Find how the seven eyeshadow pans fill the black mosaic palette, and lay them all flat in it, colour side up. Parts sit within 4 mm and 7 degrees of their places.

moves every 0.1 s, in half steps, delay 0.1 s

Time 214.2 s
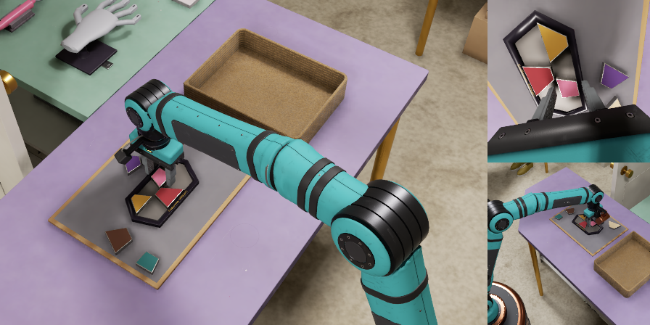C552 R460817491500600500417500556049

R501468490500492500500
R500470471500476500500
R499476446500456500500
R497484423500436500500
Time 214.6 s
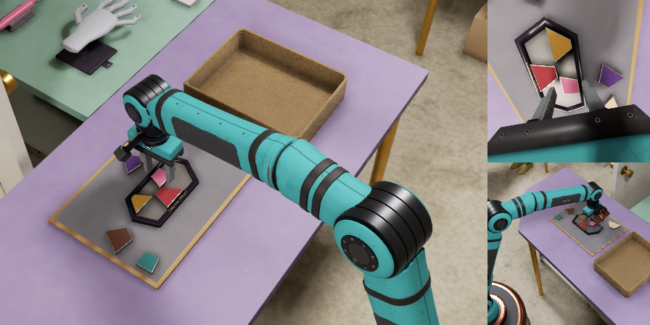C552 R459813489500600500414500550049

R497490409500422500500
R496496402500416500500
R496498399500414500500
R497498400500416500500
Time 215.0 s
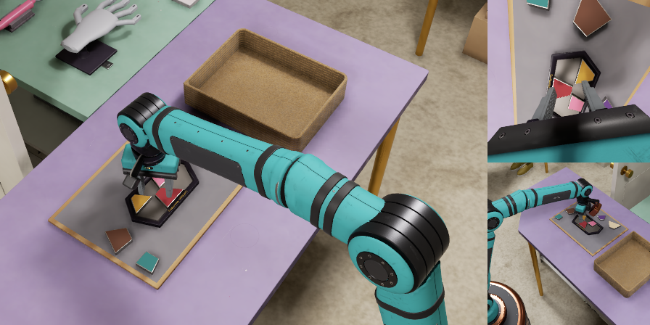C552 R458811473500600500400500505049

R497500399500416502500
R498502401498416501500
R497504400498416499500
R497506409498422499500
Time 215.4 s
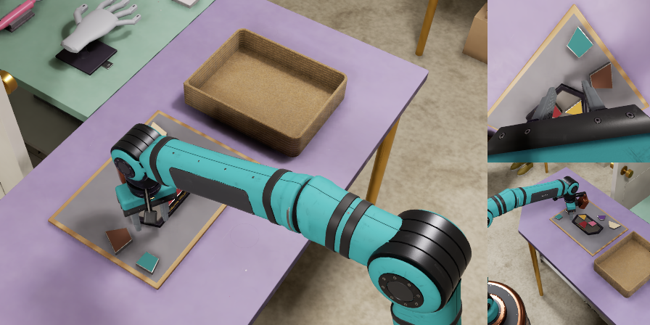C552 R458811454500600501412500452049

R498506423499434502500
R499506443499452501500
R500502466498472501500
R501500484500486500500
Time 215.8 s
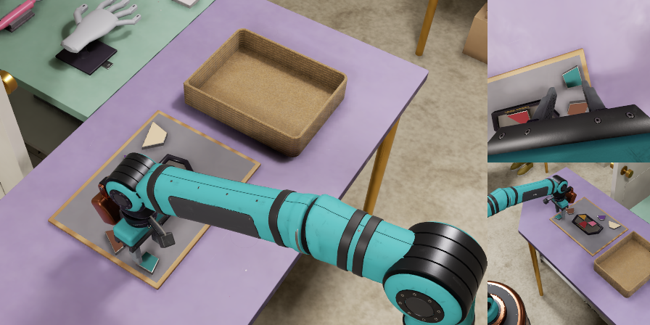C552 R457813439500600501442500418049

R501498494
hold
hold
hold
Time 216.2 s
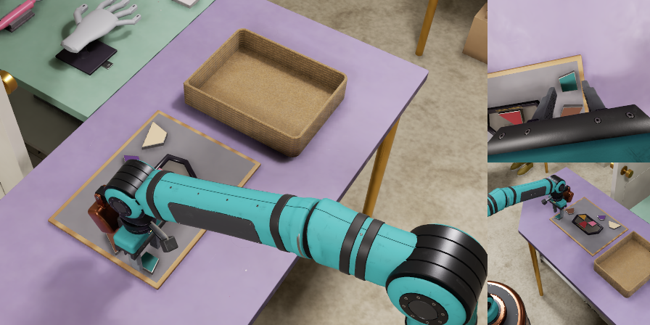C552 R457813437500600501447501415049

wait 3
R503506501
R504514500
R504522500498502501500
R503520501
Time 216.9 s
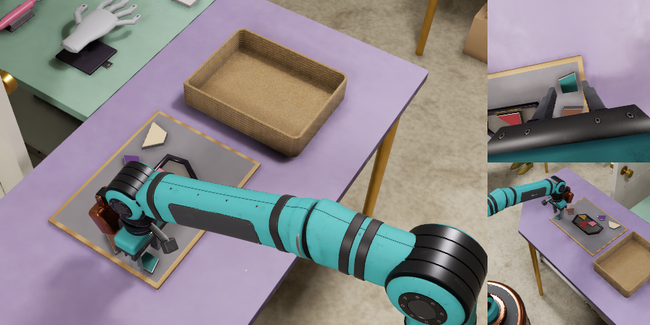C552 R457815437500600500447500415049

R503516501
R502510499
hold
R502500499
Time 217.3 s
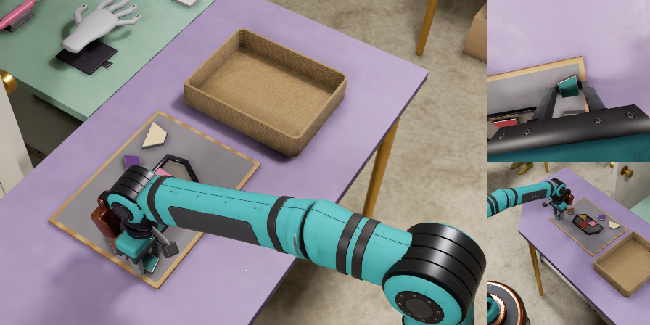C552 R457819437500600500446500416049

hold
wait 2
R503496501500500500481
hold
hold
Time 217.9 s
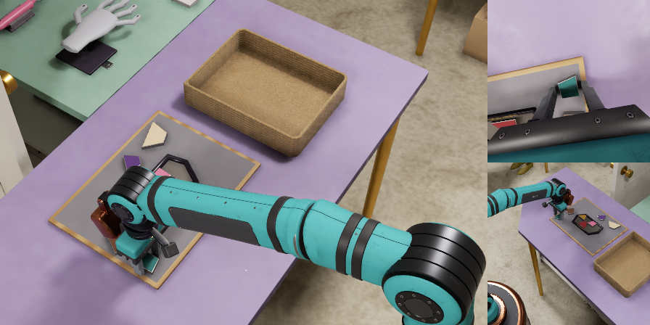C552 R457819437500600500446500416037

R502498499
R502492499
R502482499
R503472505500496500500
R504466514500490500500
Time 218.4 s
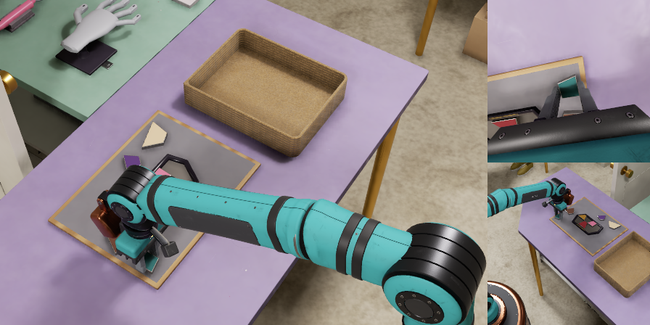C552 R457818437500600500446500416034

R507468538500472500500
R513474572500448500500
R518482606500426500500
R521490625500410500500
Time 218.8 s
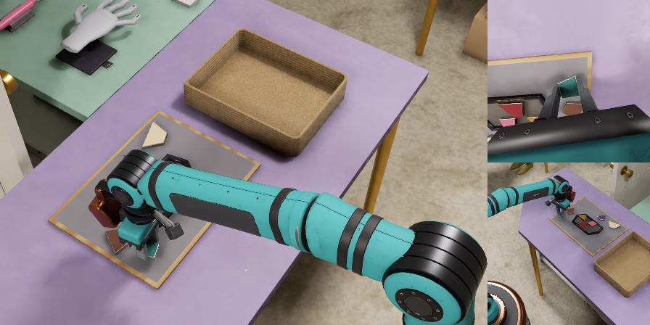C552 R458812444500600500462500408034

R521496635502402499500
R523498638502400500500
R522500638502400500500
R522504636500402500500
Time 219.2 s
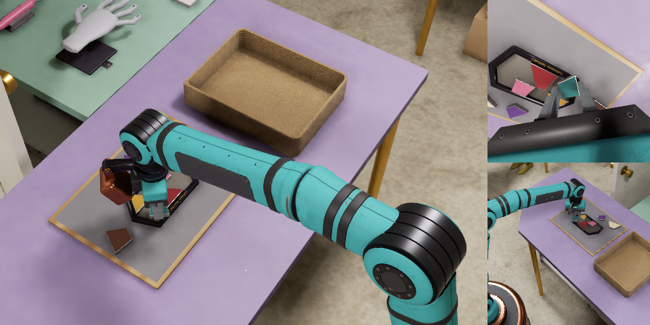C552 R461811468500600500522500402034

R519506624502410501500
R517508606502422501500
R514504577503442500500
R510502546501464499500
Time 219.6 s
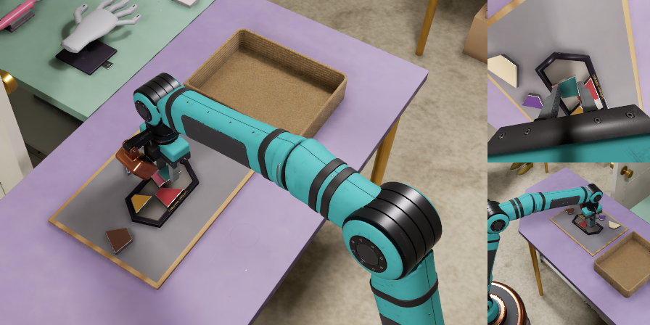C552 R464813492499600499573500431034

R503498520502482499500
R502498506500494500500
hold
hold
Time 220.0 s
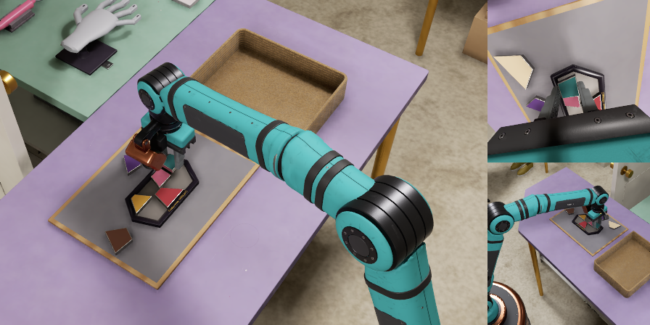C552 R466813499500600500583500445034

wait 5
R501500497
R501502497
R500506500
R500508500
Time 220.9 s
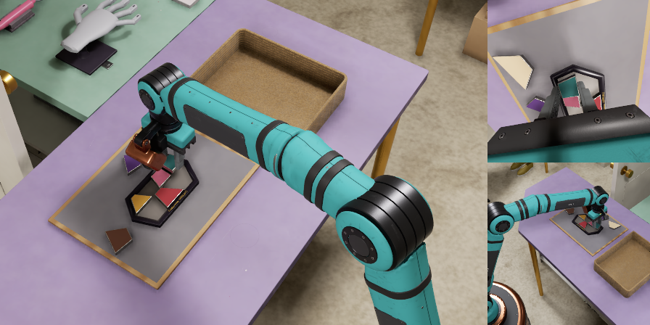C552 R465814498500600500583500444034

R502510499
R502508499
R502508499
R500506500
